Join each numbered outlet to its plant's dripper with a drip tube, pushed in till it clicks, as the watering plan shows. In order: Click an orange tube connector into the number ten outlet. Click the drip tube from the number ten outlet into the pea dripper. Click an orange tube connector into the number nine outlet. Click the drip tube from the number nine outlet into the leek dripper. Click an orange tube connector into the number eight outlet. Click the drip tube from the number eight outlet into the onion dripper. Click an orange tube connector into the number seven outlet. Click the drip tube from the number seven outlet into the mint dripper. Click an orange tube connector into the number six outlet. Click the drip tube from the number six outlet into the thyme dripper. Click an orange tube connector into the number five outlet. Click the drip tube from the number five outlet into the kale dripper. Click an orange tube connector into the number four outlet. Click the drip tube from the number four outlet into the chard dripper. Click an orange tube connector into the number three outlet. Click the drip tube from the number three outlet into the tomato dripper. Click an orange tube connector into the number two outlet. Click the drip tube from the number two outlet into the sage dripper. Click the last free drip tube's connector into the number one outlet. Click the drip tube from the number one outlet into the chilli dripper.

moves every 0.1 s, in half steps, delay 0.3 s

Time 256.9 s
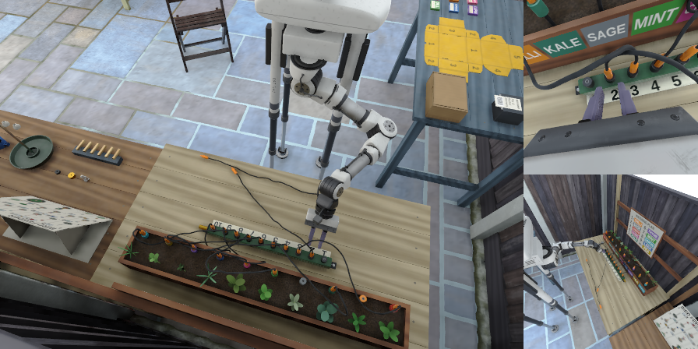C560 R541767333480577439405499530026e611734436

R445490563535518504507
R439490559535520504500e487474455
R438490558536520506500e482478451
R438490558536520506500e477486452
R437488559534518505505e472492451
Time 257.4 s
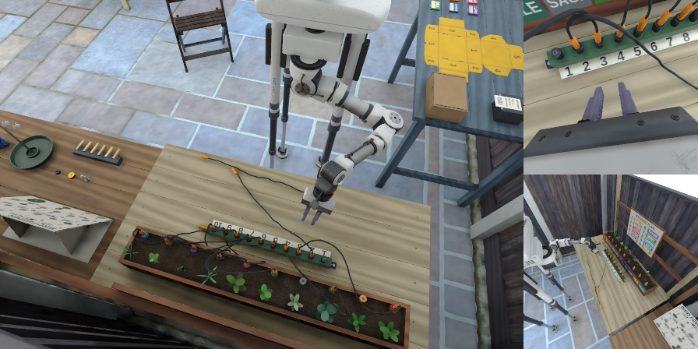C560 R534763354471589465408485537033e614727436

R436490562535514504500e469494451
R434492566537510503500e466496450
R428492568538506502500e462496448
R426494569539500499503
R428496568536492496500
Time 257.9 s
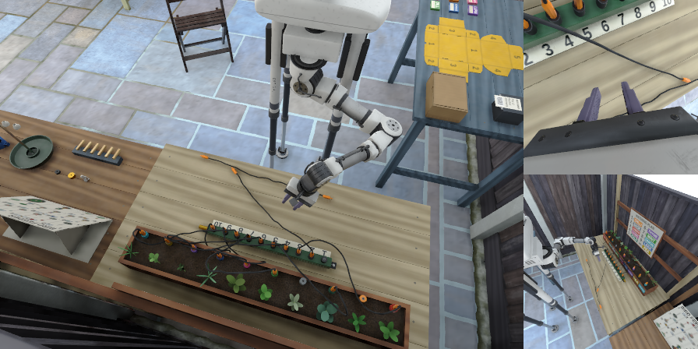C560 R516760370464593501416467544038e608723423

R430498566534486492500
R435502563533482491500
R438504558530478490500e461500467
R442506553528476487500
R445506547525474487500
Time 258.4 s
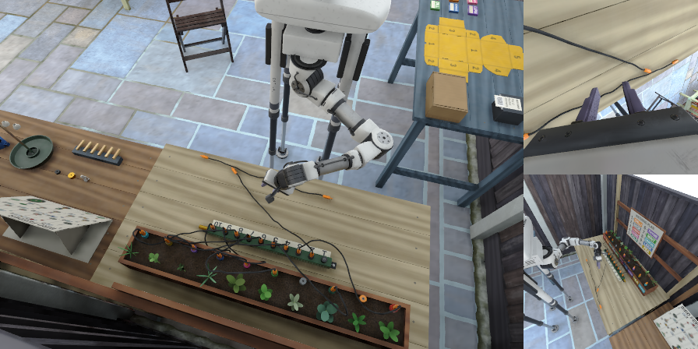C560 R497758388465588531414456528041e597723410

R449508545524474485500
R450506544522474486500
R452506543522472486500
R451508541524472485500e467502479
R451508541524472485500e466502480
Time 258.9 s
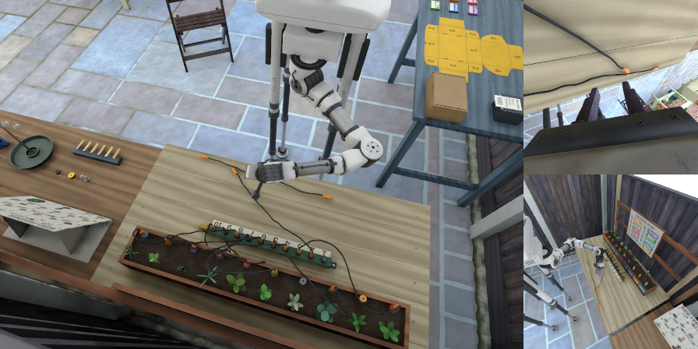C560 R481760402467583545407464497041e586724402

R451508541524474485500e468510484
R455512540523474488500e470516490
R460520534525474489500e479520495
R472534523526476491500
R481546514524478495500
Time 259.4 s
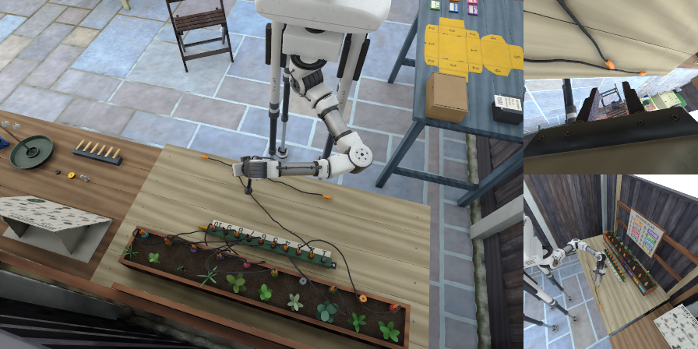C560 R468762414465577554408482466041e577725397

R490544507519482499500
R497532502513490501500
R500516500507494500500
hold
R500500500
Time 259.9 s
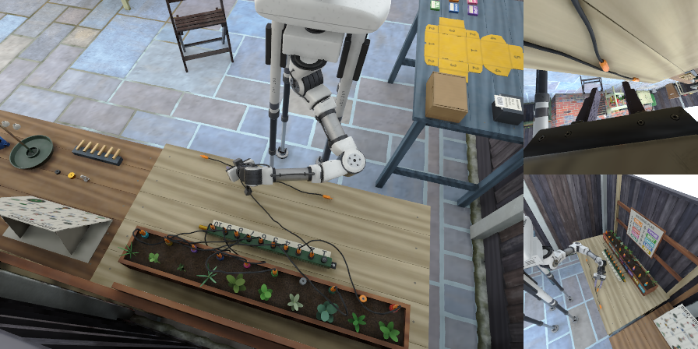C560 R461771420458567562416498445041e574734399

hold
R500504500498502501481
R502522503500500500500
R504538505
R502540503
R500532500
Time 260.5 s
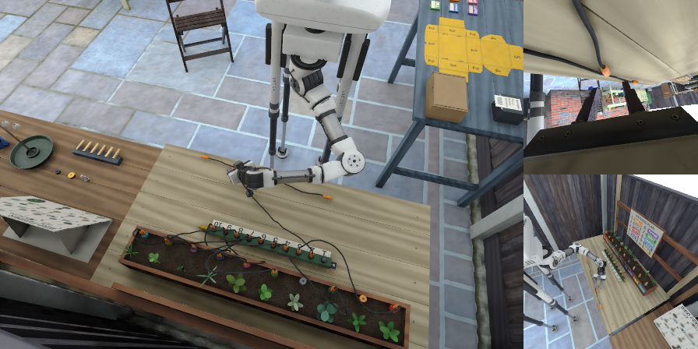C560 R461774420457565563417499444041e575736400

R500520500
hold
hold
R500500500500500500478
hold
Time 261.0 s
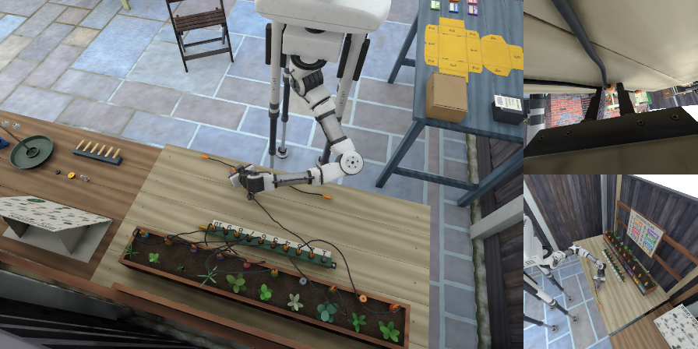C560 R461782420456565563418500443022e575741402

hold
hold
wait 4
R500476500494504499500
R503450498486506498500e498456477
R513430488478510497500e503432470
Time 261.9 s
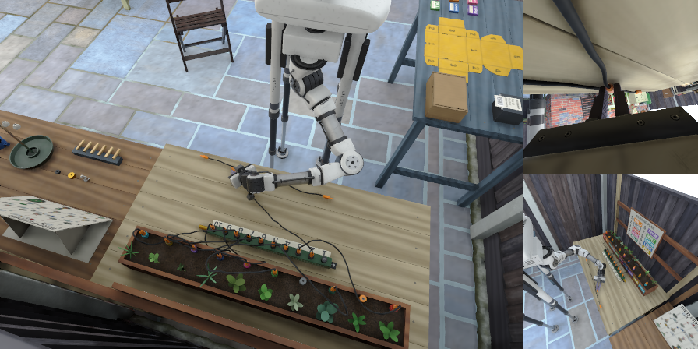C560 R461782420456565563418500443012e575741402

R525422474472514496500e507420472
R542428456469514495500
R555440443466514495500
R565450433465516496500
R570454429464516494500
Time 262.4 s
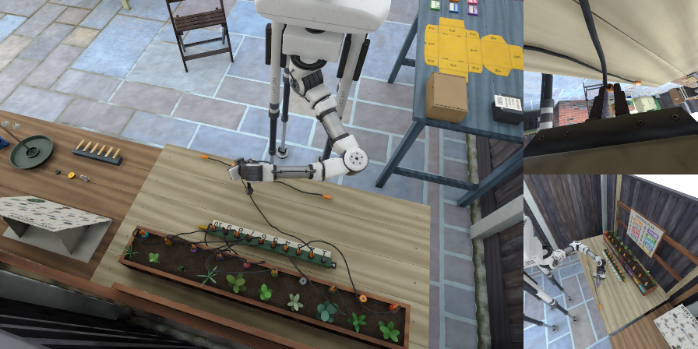C560 R464769417462575555414493450012e575728397

R571456428465516493500e542436516
R570458426465516493500e543438521
R572460425465516493500
R572462425464516494500
R570464424464516494500
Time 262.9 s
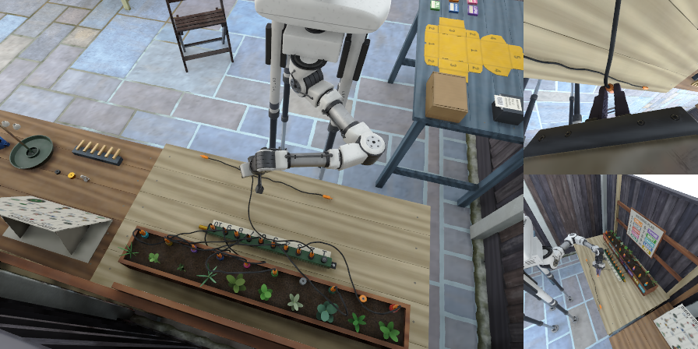C560 R481754400472591532407484467012e585710398

R572468422465514496500e543468538
R574472421464514494500
R574476421464516494500
R574480421465516493500
R575484420466514495500e536494543
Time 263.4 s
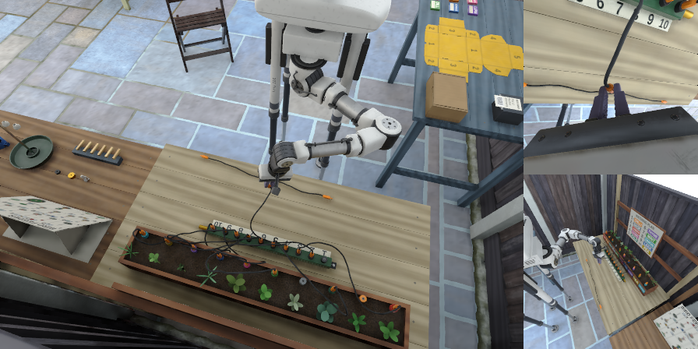C560 R501744379480598504403480487012e597699407

R576486417465514496500e540502548
R576490417462516496500e533510545
R570492416464514494500e530514540
R562492412466514495500e522520531
R543496406469512495500e505518506
